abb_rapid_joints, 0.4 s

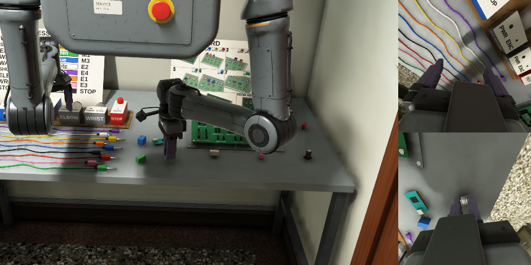R joints -13 13 -45 109 21 -91 96, 253 -65 33, 0 0 -100, -94 -33 0, 17. L joints -7 0 10 110 7 -103 23, 380 320 102, 0 0 -100, 64 -77 0, 94. Torso joints 518. Base. Camera -847 -104 696, 88 -4 -47, -1 -100 5
T_ROB_R: MoveAbsJ [-12.9,13.4,-44.9,109.0,21.3,-90.6,96.0], vmax, fine, tool0;
T_ROB_R: g_MoveTo 16.9;
T_ROB_L: MoveAbsJ [-7.2,0.3,9.6,109.9,7.2,-103.0,23.2], vmax, fine, tool0;
T_ROB_L: g_MoveTo 94.0;
Set_torso [518.5];
Set_base [0.0,0.0,0.0];

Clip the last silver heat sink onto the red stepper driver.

T_ROB_R: MoveAbsJ [-9.5,7.2,-30.8,110.3,9.2,-98.5,74.2], vmax, fine, tool0;
T_ROB_R: g_MoveTo 9.5;
T_ROB_L: MoveAbsJ [-7.2,0.3,9.6,109.8,7.2,-102.9,23.2], vmax, fine, tool0;
